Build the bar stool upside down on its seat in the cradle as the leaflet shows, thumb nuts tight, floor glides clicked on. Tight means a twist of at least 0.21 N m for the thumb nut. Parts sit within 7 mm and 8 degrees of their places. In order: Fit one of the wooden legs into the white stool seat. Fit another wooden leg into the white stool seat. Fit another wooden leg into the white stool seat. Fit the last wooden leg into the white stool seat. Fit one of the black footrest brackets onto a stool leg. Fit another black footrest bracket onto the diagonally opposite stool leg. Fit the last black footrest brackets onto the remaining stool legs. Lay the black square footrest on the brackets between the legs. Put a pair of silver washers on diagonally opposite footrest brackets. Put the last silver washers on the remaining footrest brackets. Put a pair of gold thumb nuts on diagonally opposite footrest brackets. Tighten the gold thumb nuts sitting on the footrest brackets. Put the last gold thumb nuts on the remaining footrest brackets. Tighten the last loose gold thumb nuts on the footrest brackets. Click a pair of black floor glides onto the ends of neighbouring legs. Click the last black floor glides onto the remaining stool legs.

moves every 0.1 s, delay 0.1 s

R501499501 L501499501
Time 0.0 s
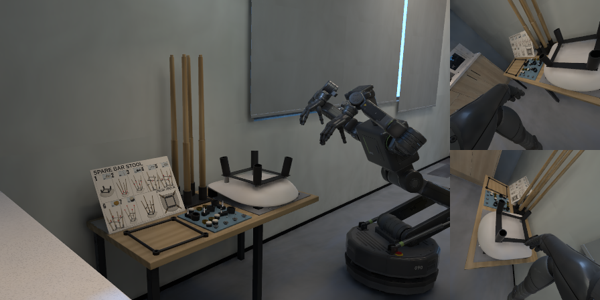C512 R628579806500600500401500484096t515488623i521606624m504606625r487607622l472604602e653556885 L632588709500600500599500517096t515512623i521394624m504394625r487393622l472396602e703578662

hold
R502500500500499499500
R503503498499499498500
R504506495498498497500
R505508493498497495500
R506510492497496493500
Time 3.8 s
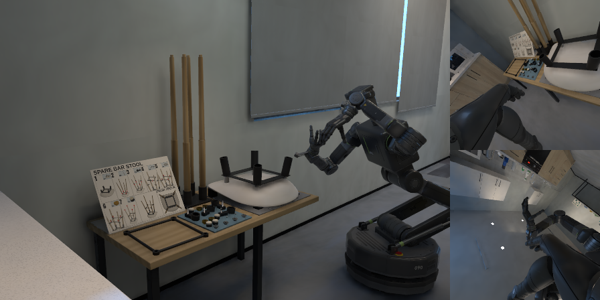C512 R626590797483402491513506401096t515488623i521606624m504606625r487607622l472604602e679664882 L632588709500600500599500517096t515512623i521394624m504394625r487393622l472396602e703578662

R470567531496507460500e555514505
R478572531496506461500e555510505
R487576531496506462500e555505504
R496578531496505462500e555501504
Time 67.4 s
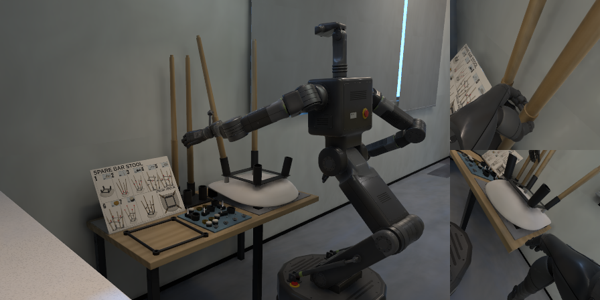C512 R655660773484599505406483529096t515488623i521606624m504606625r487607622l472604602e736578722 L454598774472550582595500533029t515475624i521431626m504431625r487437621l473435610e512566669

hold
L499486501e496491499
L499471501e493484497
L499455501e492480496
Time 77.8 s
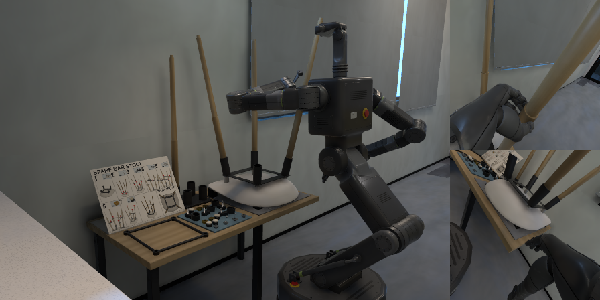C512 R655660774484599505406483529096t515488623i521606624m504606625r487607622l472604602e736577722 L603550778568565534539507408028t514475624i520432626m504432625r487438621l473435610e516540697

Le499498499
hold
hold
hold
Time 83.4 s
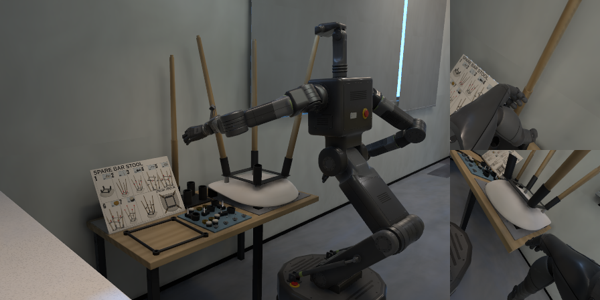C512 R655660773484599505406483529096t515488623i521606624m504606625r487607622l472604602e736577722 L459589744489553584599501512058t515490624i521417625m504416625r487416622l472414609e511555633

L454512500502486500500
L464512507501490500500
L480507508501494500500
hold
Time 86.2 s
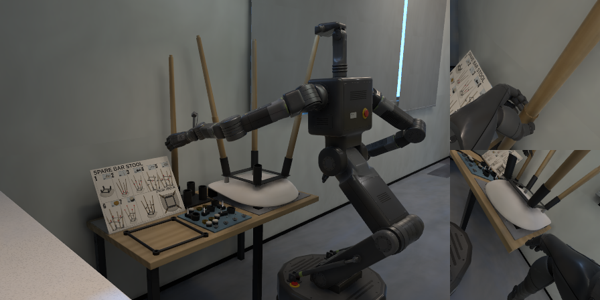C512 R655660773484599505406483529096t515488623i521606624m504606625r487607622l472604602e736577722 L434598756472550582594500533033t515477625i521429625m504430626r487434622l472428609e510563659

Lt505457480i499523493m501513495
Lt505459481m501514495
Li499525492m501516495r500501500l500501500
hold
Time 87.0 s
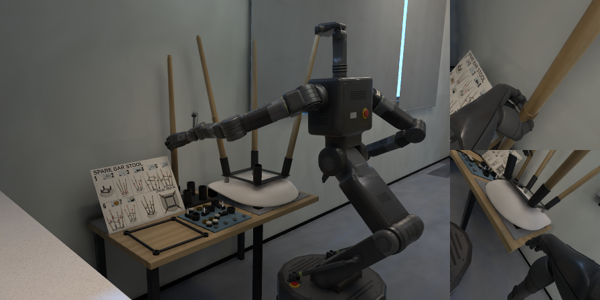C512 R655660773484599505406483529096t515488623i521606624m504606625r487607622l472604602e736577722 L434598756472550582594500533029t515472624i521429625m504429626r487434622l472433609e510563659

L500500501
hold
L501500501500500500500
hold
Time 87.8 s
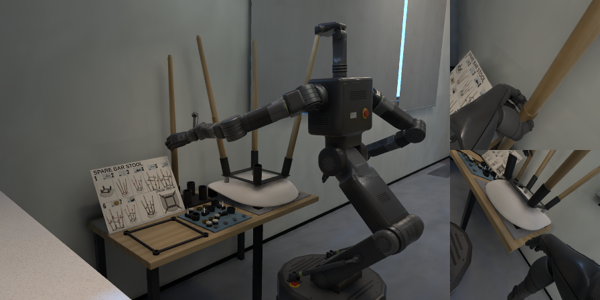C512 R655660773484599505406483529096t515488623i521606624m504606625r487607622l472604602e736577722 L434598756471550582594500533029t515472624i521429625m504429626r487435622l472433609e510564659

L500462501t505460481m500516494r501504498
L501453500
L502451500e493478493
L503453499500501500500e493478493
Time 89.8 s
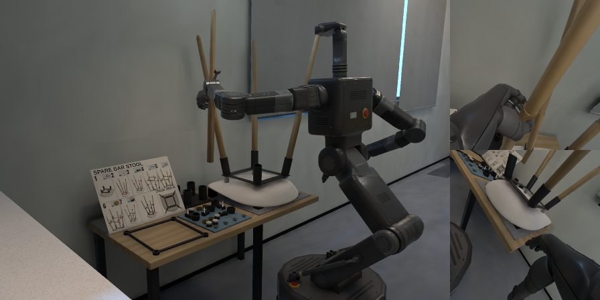C512 R655660773484599505406483529096t515488623i521606624m504606625r487607622l472604602e736577722 L486544748541554574585506448028t515473624i520429625m503430626r488436621l472433609e509537627

L531493505501520501500
L532493501502520502500
L534494495502520501500
L535494489502520501500e501502497
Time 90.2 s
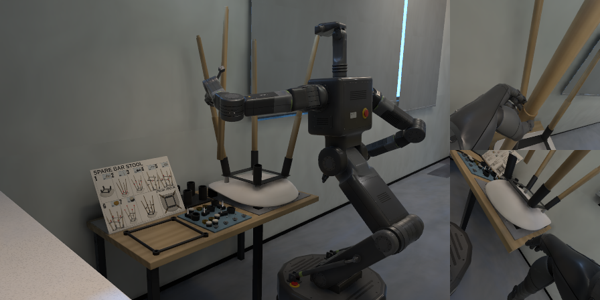C512 R655660773484599505406483529096t515488623i521606624m504606625r487607622l472604602e736577722 L499541750559554560567509426028t515473624i520429625m503430626r488436621l472433609e508539630

L536495483502519501500t504460481i500526491m501516493r500503500
L536494478502519502500
L536495474502518501500
L534496472502517501500
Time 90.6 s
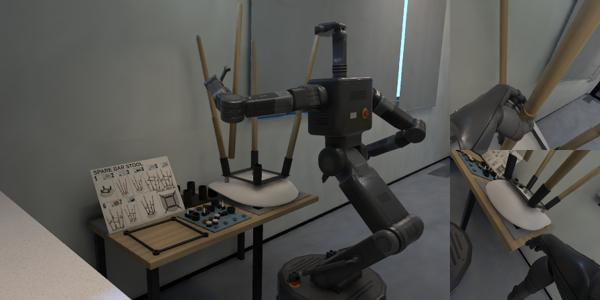C512 R655660773484599505406483529096t515488623i521606624m504606625r487607622l472604602e736577722 L515539742572554544545513411028t515473624i521429625m503430625r488436621l472433609e509540627

L533497472502517500500
L532498472502516500500
L531501473502515500500
L529503474502515500500
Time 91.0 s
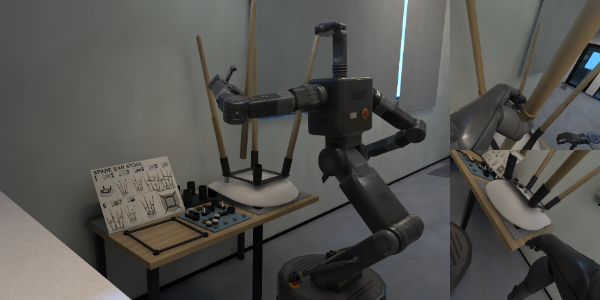C512 R655660773484599505406483529096t515488623i521606624m504606625r487607622l472604602e736577722 L529538730580554528523516404028t515473624i521429625m503430625r488436622l472433609e512540621

L526508479502513500500
L521514485501511500500e504499492
L513514492500507500500e503499494
Le501499498
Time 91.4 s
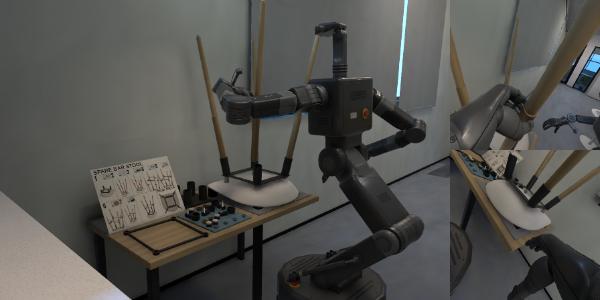C512 R655660773484599505406483529096t515488623i521606624m504606625r487607622l472604602e736578722 L540542720583554515505519402028t515473624i521429625m503430625r488436622l472433609e514540616

hold
L499500501
hold
L500500501
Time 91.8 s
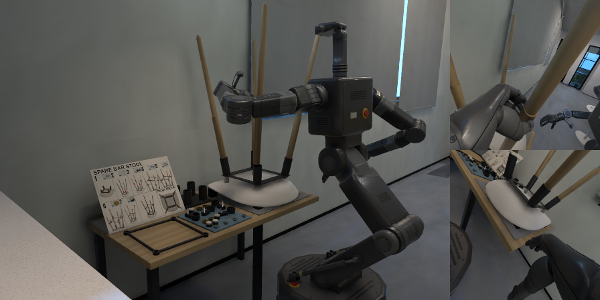C512 R655660773484599505406483529096t515488623i521606624m504606625r487607622l472604602e736577722 L542544719584554512502519402028t515473624i521429625m503430625r488436622l472433609e514539616

L503503503
L506506504
L505505504
hold
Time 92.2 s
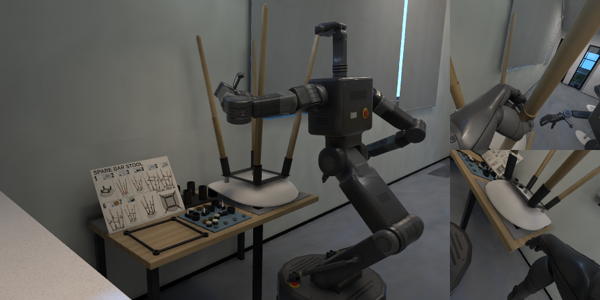C512 R655660773484599505406483529096t515488623i521606624m504606625r487607622l472604602e736577722 L543545720584554512502519402028t515473624i521429625m503430625r488436622l472433609e514540616

hold
hold
hold
hold
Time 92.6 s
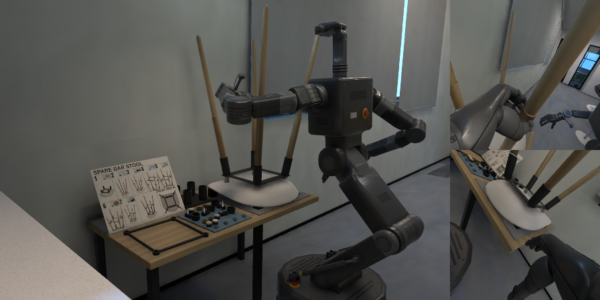C512 R655660773484599505406483529096t515488623i521606624m504606625r487607622l472604602e736577722 L543546720584554512502519402028t515473624i521429625m503430625r488436622l472433609e514540616

L500498502
hold
hold
hold
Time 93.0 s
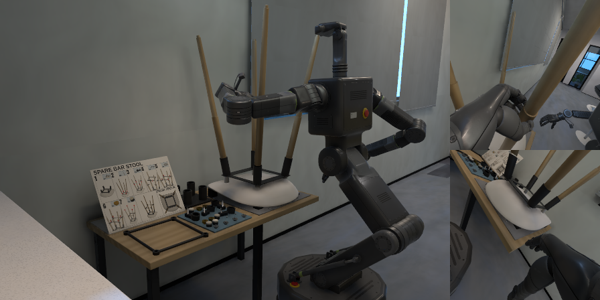C512 R655660773484599505406483529096t515488623i521606624m504606625r487607622l472604602e736577722 L544546720584554512502519402028t515473624i521429625m503430625r488436622l472433609e514540616

L499502502
L499504503
L499506503t505461482m501517493r500503499
L499505502
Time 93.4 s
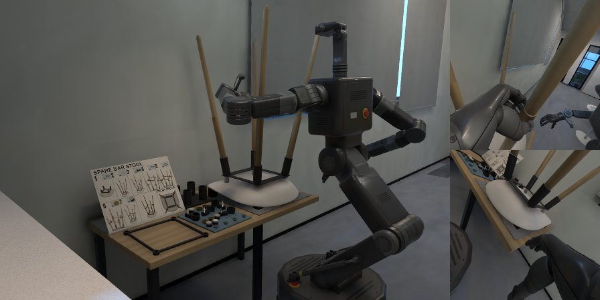C512 R655660773484599505406483529096t515488623i521606624m504606625r487607622l472604602e736577722 L543547721584554512502519402028t515473624i521429625m503430625r488436622l472433609e514540616

hold
hold
L500499501
hold
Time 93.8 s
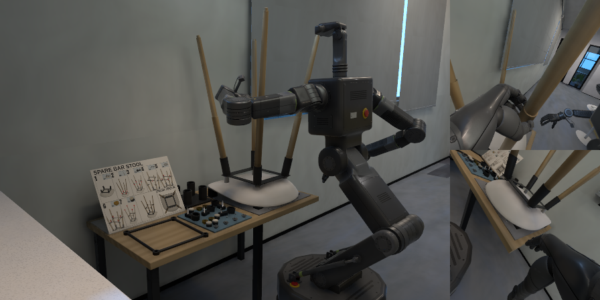C512 R655660773484599505406483529096t515488623i521606624m504606625r487607622l472604602e736577722 L543548721584554512502519402028t515473624i521429625m503430625r487436622l472433609e514541616

hold
L495501499501500498500
L491503498502500497500
L492506499
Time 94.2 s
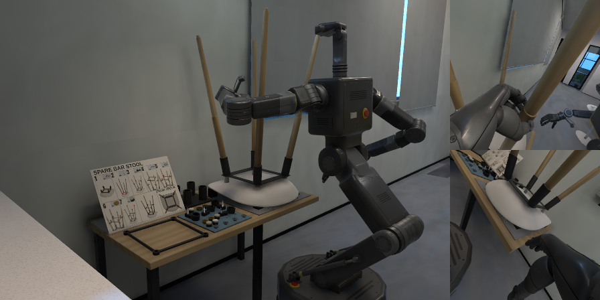C512 R655660773484599505406483529096t515488623i521606624m504606625r487607622l472604602e736577722 L543549721584553512502520402028t515473624i521429625m503430625r487436621l472433609e514541616

L496507501500501499500
L499505502
L500502502
hold
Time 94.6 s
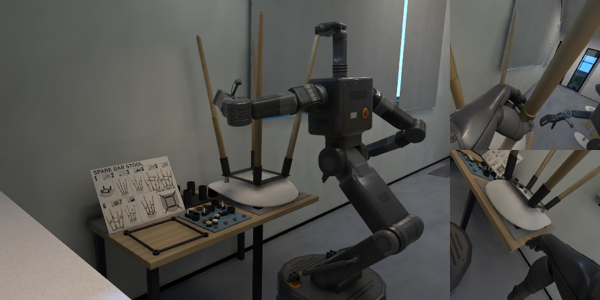C512 R655660773484599505406483529096t515488623i521606624m504606625r487607622l472604602e736577722 L541551720585551512502520402028t515473624i521429625m503430625r487436621l472433609e514542616

hold
hold
L499508503
L499519505
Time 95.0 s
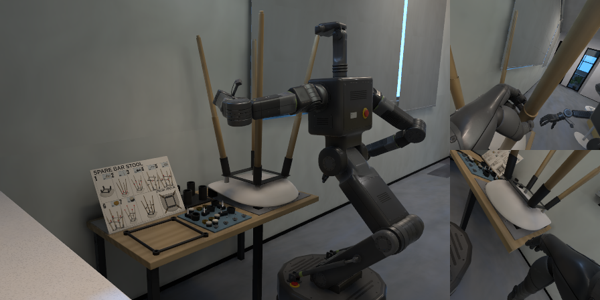C512 R655660773484599505406483529096t515488623i521606624m504606625r487607622l472604602e736577722 L541552720585551512502520402028t515473624i521429625m503430625r487436621l472433609e515542616

L499528507
L499530507
L500529507
L500524505
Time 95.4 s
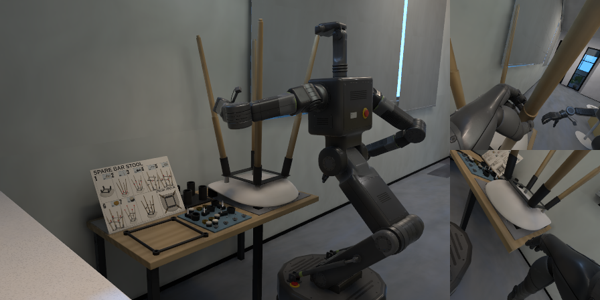C512 R655660773484599505406483529096t515488623i521606624m504606625r487607622l472604602e736577722 L541562722585551512502520402028t515473624i521429625m503430625r487436621l472433609e514546618

L500518504e499504503
L499512504e499501502
L499505503
hold
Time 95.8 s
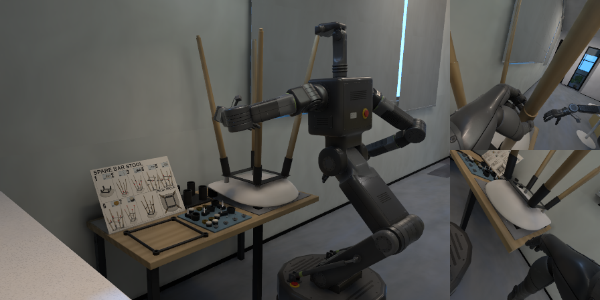C512 R655660773484599505406483529096t515488623i521606624m504606625r487607622l472604602e736577722 L541570724585551512502520402028t515473624i521429625m503430625r487436621l472433609e514548619

hold
hold
L500501501
L499502502
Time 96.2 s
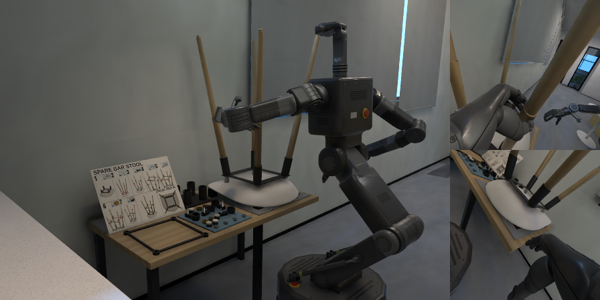C512 R655660773484599505406483529096t515488623i521606624m504606625r487607622l472604602e736577722 L541571724585551512502520402028t515473624i521429625m503430625r487436621l472433609e514548620

L499503502
hold
L500502501t503461482m501516493r500501500
hold
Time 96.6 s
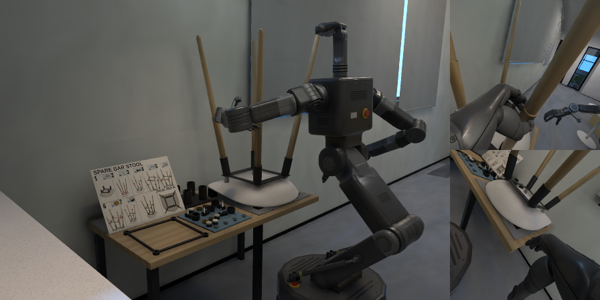C512 R655660773484599505406483529096t515488623i521606624m504606625r487607622l472604602e736577722 L541571724585551512502521402028t516473624i522429625m504430625r487436621l472433609e514548620

hold
Lt501479493i499514496m501508497
Lt500499500i500501500m499500500r500500499
Lt500501500i500499500m500499500r500499500l500499500
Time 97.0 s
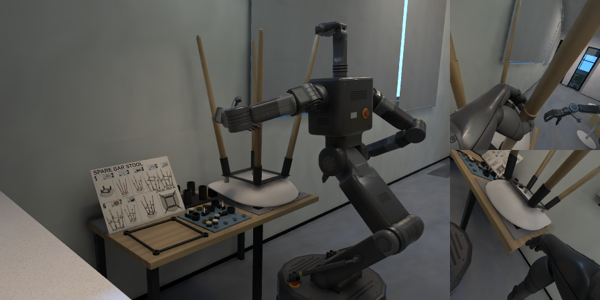C512 R655660773484599505406483529096t515488623i521606624m504606625r487607622l472604602e736578722 L541571724585551512502521402029t516474624i522429625m504430625r487437621l472433609e514548620

Lt500501500i500498500m500498500r500497500l500498500
Lt499500500i500498500m500498500r500497500l500497500
L500501501t499501500i500497500m500497500r500496500l500496500
Lt499510499i500492500m500492500r500488500l500488500
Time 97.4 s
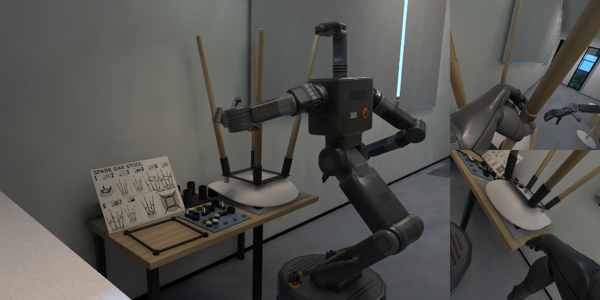C512 R655660773484599505406483529096t515488623i521606624m504606625r487607622l472604602e736577722 L541571724585551512502520402034t516477625i522427625m504428625r487434621l472432609e514548620

Lt499516499i499487500m500487500r500483500l501487500
Lt499513500i499491500m500491500l501487500
Lt500505500i499497500m500497500r500493500l500494500
Li500501500
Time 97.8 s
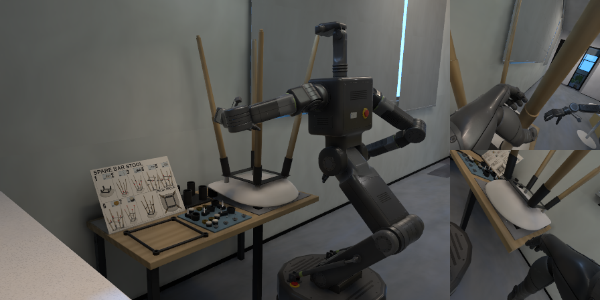C512 R655660773484599505406483529096t515488623i521606624m504606625r487607622l472604602e736577722 L541572724585551512502520402060t515490624i521415625m504416625r487418621l473417610e514549620

Lt500498500
L492497500i500501500
L478492499
L465489498500498501500t500494500i500505500m500506500r500506500l500504499
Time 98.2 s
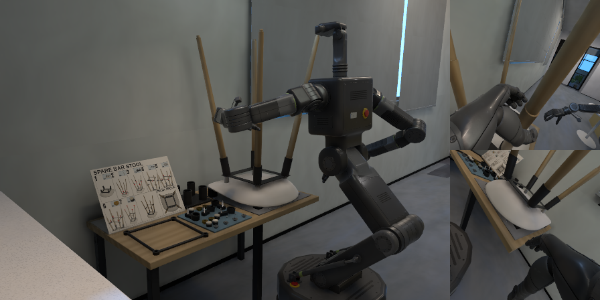C512 R655660773484599505406483529096t515488623i521606624m504606625r487607622l472604602e736577722 L540571724585551512502520402058t515490624i521416625m504417625r487416621l472415610e514548620

L458491499499496502500t500488500i500511500m500511500r500511500l500509499
L458498501497493505500t500488500i500512500m500512500r500512500l500510500
L463507505494489509500t500499500i500501500m500501500r500506500l500506500
L468515507493486511500t501490498i500505499m500503499r500505500l500505500
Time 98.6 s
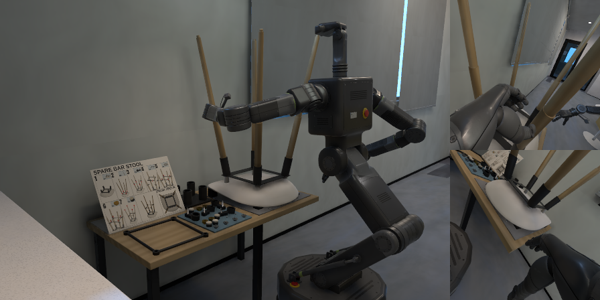C512 R655660773484599505406483529096t515488623i521606624m504606625r487607622l472604602e736577722 L525568723583554516507519402038t515480624i521426626m504427625r487426621l472423609e513547621

L471519508492485511500t500501500i500503500m500503500r500502500l500502500
L473520509491485510500t500497500i500505500m500505500r500502500l500502500
L475520509490485510500t500494499i500504499m500502499
L476521507490484510500t502476493i499512497m500505498
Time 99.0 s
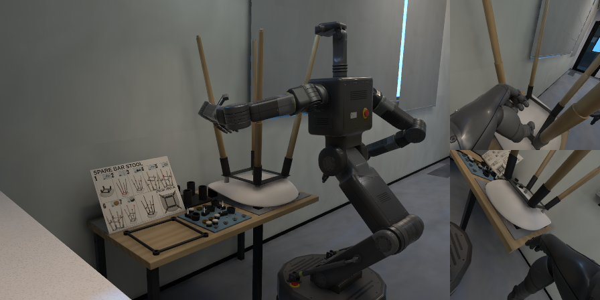C512 R655660773484599505406483529096t515488623i521606624m504606625r487607622l472604602e736577722 L512576727570567524524510403032t515477624i521430625m504430625r487430621l472428609e513546620

L476521505490484509500t500502500i500499500m500499500
L475522503490484508500t500496499i500503499m500503500
L475522502490483508500t499512504i501494502m500498502
L475523499490483507500i500497501m500499501
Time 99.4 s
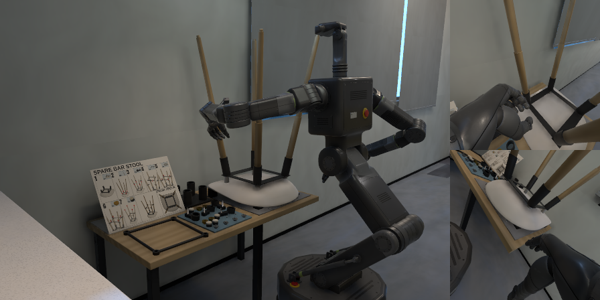C512 R655660773484599505406483529096t515488623i521606624m504606625r487607622l472604602e736577722 L502585729555579528544501410020t516468622i521435624m504433624r487431621l472428609e513545621

L475523496491483507500
L475524493491483506500
L476524491491482506500
L477524489491481505500e499497501
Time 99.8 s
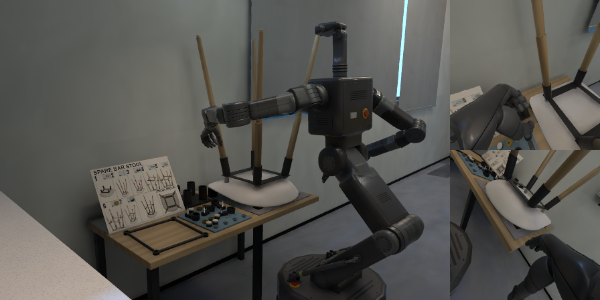C512 R655660773484599505406483529096t515488623i521606624m504606625r487607622l472604602e736577722 L491595727541587529564495423028t515475625i521432625m504432625r487431621l472428609e512544621

L479524488491481504500
L480523487491482504500
L481522486491482504500
L483520486491483503500
